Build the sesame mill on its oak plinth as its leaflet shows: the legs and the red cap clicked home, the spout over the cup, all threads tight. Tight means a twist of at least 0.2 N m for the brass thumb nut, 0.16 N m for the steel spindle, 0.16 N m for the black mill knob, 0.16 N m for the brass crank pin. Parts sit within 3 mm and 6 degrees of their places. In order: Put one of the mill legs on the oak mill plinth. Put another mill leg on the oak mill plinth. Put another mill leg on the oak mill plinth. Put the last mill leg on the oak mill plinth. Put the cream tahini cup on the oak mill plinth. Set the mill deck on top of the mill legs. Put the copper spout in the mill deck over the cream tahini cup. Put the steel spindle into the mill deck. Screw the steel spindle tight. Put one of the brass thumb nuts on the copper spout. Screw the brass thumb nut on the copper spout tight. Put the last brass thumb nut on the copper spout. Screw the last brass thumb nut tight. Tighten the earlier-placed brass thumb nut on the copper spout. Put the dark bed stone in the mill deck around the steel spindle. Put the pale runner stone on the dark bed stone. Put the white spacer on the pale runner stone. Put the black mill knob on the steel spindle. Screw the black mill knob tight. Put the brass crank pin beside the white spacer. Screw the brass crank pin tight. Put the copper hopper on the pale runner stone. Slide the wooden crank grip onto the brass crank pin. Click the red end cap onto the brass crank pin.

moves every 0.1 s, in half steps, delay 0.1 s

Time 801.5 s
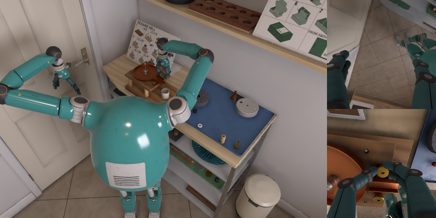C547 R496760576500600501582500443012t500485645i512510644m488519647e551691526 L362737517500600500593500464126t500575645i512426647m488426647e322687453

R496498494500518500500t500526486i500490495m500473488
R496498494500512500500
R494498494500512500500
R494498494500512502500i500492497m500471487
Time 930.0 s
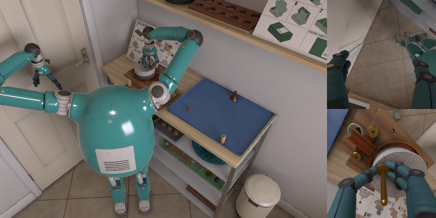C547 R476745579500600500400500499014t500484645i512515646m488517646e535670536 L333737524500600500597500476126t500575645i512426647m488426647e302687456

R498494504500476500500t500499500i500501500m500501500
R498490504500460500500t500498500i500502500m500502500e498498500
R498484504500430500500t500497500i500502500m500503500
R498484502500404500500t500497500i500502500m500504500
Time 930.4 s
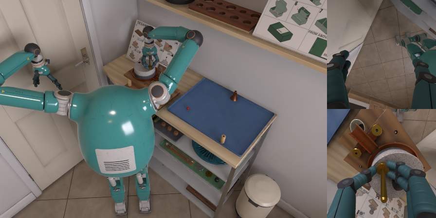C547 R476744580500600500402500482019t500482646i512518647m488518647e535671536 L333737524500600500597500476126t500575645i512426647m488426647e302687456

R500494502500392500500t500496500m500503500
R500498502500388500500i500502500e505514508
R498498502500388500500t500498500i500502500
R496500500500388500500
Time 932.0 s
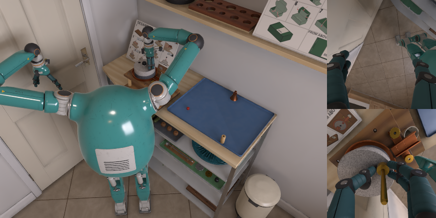C547 R475745580500600500528500404022t500480645i512519647m488519647e538678540 L333737524500600500597500476126t500575645i512426647m488426647e302687456

R500500502t500505500i500500499m500500499
Rt500505498i500495498m500495498
Rt500515493i500486495m500486495
Rt500524487i500478491m500477491
R502500500500502500500t500526485i500476489m500475489
R502500500500512500500t500526486i500476490
R502500502500522500500m500477490
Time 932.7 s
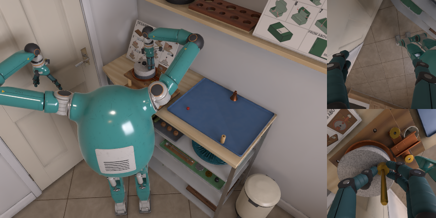C547 R475745580500600500528500404015t500485645i512517646m488516646e538678540 L333737524500600500597500476126t500575645i512426647m488426647e302687456

R502500502500528500500
R502500500500530500500i500477490
R502500500500528500500
R502500500500528500500
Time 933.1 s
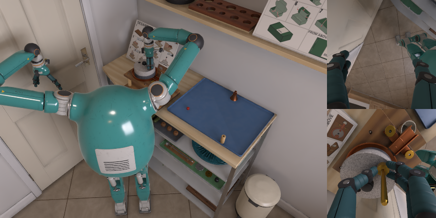C547 R475745580500600500509500400015t500485645i512517646m488516646e538677539 L333737524500600500597500476126t500575645i512426647m488426647e302687456

R502500500500528500500
R502500500500528500500
R502500500500528500500
R502500500500528500500
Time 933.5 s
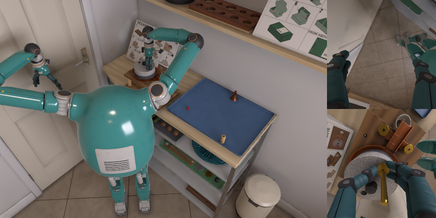C547 R475745580500600500489500401015t500485645i512517646m488516646e538677539 L333737524500600500597500476126t500575645i512426647m488426647e302687456

R502500500500528500500
R502500500500530500500e496490496
R502500500500530500500
R502500500502528500500
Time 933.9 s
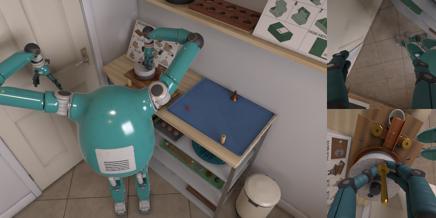C547 R475745580500600500468500405014t500485645i512517646m488516646e537676539 L333737524500600500597500476126t500575645i512426647m488426647e302687456

R502500500500520500500
R502500500500514500500
R502500500500512500500
R500500500500510500500
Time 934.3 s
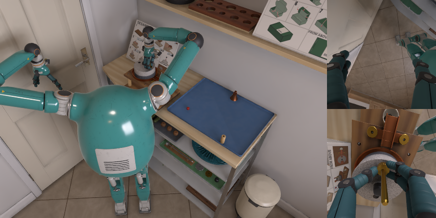C547 R475745580500600500454500411014t500485645i512517646m488516646e537675538 L333737524500600500597500476126t500575645i512426647m488426647e302687456

R500500500500500500500
hold
hold
hold
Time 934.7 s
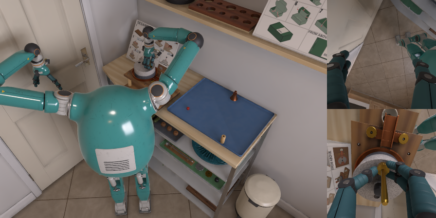C547 R475745580500600500453500412014t500485645i512517646m488516646e537675538 L333737524500600500597500476126t500575645i512426647m488426647e302687456

hold
Rt500525487i500478491m500479491
Rt500512495i500489497m500490497
R502498500t500499500i500500501m500500501
R502496500t500498500i500501500m500501500
R500492500t500497500i500503500m500502500
R500482500t500497500i500503499m500503499
R500468500t500492500i500508499m500508499
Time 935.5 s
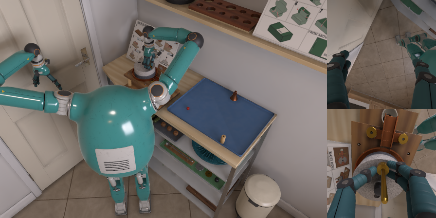C547 R475744580500600500453500412020t500482645i512519647m488518647e537675538 L333737524500600500597500476126t500575645i512426647m488426647e302687456

R500444500t500492500m500508499
R500424500i500505500m500506500
R504414500500502500500
R512416499500508500500
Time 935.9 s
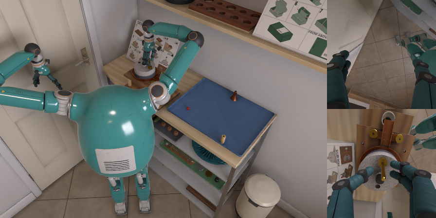C547 R476733580500600500453500412035t500474645i512526646m488526646e537672536 L333737524500600500597500476126t500575645i512426647m488426647e302687456

R538438494500522500500e516484473
R567468488500538500500e536498460
R597504486500552500500e559516450
R613532483498562500500
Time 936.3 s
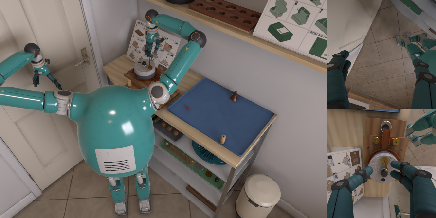C547 R483719579499600501439500421036t500473645i512526646m488526646e541669530 L333737524500600500597500476126t500575645i512426647m488426647e302687456

R619542482500566500500
R619548482500568498500
R617548481498568498500
R617548481498566498500
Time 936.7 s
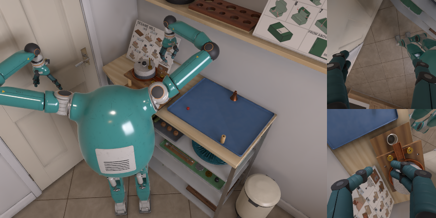C547 R508728575499600501409500458036t500473645i512527646m488526646e556678517 L333737524500600500597500476126t500575645i512426647m488426647e302687456

R617548483500566498500
R617548481500566500500
R617548481500566500500
R619548482500566498500
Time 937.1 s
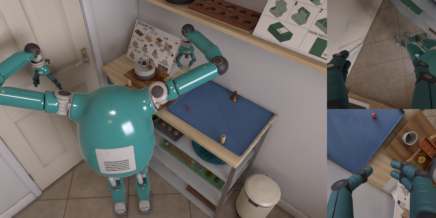C547 R533738571499600500400499506036t500473645i512527646m488526646e566690504 L333737524500600500597500476126t500575645i512426647m488426647e302687456

R617548483500566498500
R617546483500566498500
R617546481500566498500e512532463
R617548481500566500500
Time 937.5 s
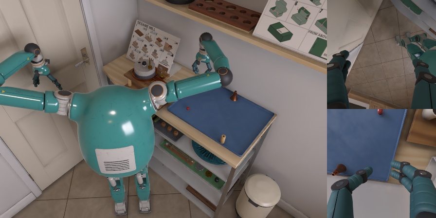C547 R559748567499600500415499553036t500473645i512527646m488526646e570697493 L333737524500600500597500476126t500575645i512426647m488426647e302687456

R615548483500566500500
R617550481500566498500
R617548483500566498500
R615546483500566498500
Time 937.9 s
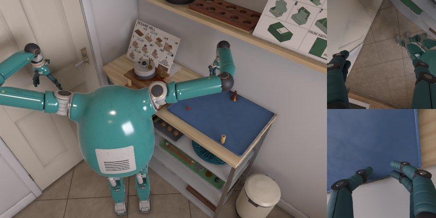C547 R584759563499600500451500587036t500473645i512527646m488526646e571701489 L333737524500600500597500476126t500575645i512426647m488426647e302687456

R613544483500564498500
R605542483502560498500
R579532489502546498500
R552522495500528498500
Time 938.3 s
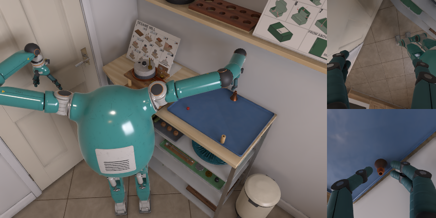C547 R608769559499600500496500600036t500473645i512527646m488526646e570698495 L333737524500600500597500476126t500575645i512426647m488426647e302687456

R524510498500512498500
hold
hold
R500500500500500500500
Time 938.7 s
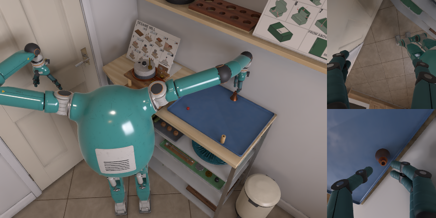C547 R615771558500600500510500600036t500473645i512527646m488526646e569697500 L333737524500600500597500476126t500575645i512426647m488426647e302687456

hold
hold
hold
hold
R498510502
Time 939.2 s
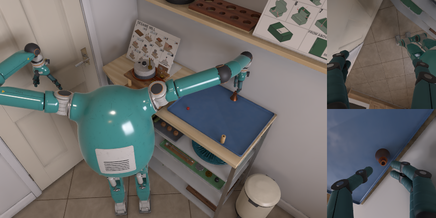C547 R615771558500600500510500600036t500473645i512527646m488526646e569697501 L333737524500600500597500476126t500575645i512426647m488426647e302687456

R496524502
R496542502
R498552502
R500548500
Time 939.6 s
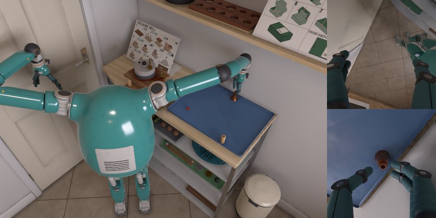C547 R615776558500600500509500600036t500473645i512527646m488526646e569698502 L333737524500600500597500476126t500575645i512426647m488426647e302687456

R500532500e503510508
R500516500
hold
hold
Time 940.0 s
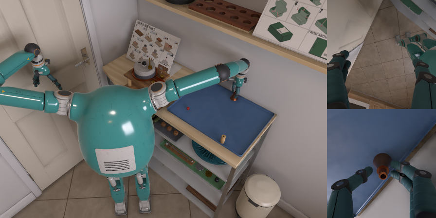C547 R615784558500600500510500600036t500473645i512527646m488526646e569699505 L333737524500600500597500476126t500575645i512426647m488426647e302687456

hold
Rt500503500i500496500m500496500
Rt500504500i500495500m500495500
hold
Rt500504500i500495500m500495500
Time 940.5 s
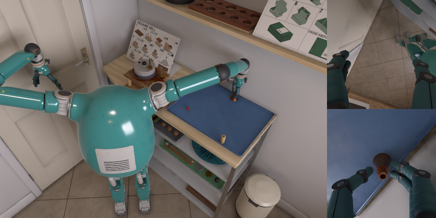C547 R615784558500600500510500600032t500475645i512524646m488524646e569699505 L333737524500600500597500476126t500575645i512426647m488426647e302687456

Rt500504500i500495500m500495500
hold
Rt500504500i500495500m500495500
Rt500504500i500495500m500495500
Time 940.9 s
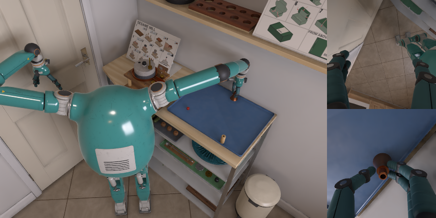C547 R615784558500600500510500600022t500480645i512519646m488518646e569699505 L333737524500600500597500476126t500575645i512426647m488426647e302687456

Ri500495500m500495500
Rt500501500i500499500m500499500
Rt500506498i500495498m500496498
Rt500511496i500492497m500492497
R500500500t500513495i500491496m500491496
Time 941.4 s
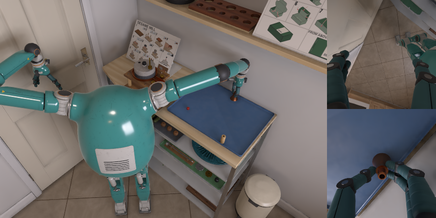C547 R615784558500600500510500600017t500482645i512516647m488516647e569699505 L333737524500600500597500476126t500575645i512426647m488426647e302687456

R500490500t500513495i500490496m500490496
R500476500
R500456500
R500440500
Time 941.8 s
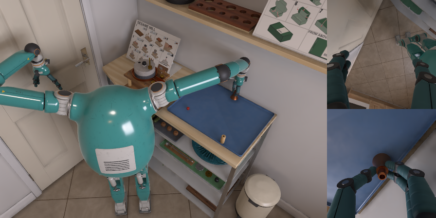C547 R615780558500600500509500600015t500483645i512515646m488515646e569699504 L333737524500600500597500476126t500575645i512426647m488426647e302687456

R500432500
R500434500
R500450500
R500468500
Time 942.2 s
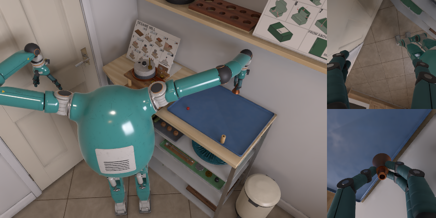C547 R615767558500600500509500600015t500483645i512515646m488515646e569697499 L333737524500600500597500476126t500575645i512426647m488426647e302687456

R500486500
R500496500
hold
hold
R494500494
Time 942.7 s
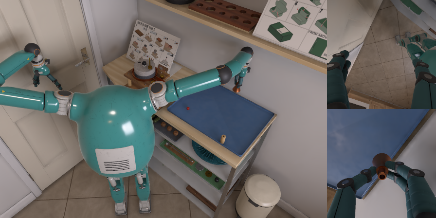C547 R615764558500600500510500600015t500483645i512515646m488515646e569697499 L333737524500600500597500476126t500575645i512426647m488426647e302687456

R487498489
R479498477
R470498466
R465498460
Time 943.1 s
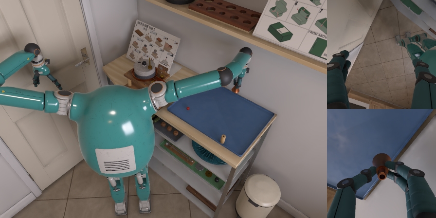C547 R612764556500600500509500600015t500483645i512515646m488515646e570698494 L333737524500600500597500476126t500575645i512426647m488426647e302687456

R468498462
R474498472
R483500483
R492500493
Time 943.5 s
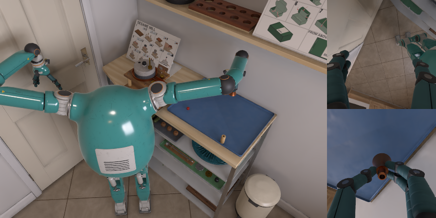C547 R605763548500600500509500600015t500483645i512515646m488515646e571699481 L333737524500600500597500476126t500575645i512426647m488426647e302687456

hold
hold
hold
B500500497
B499501487
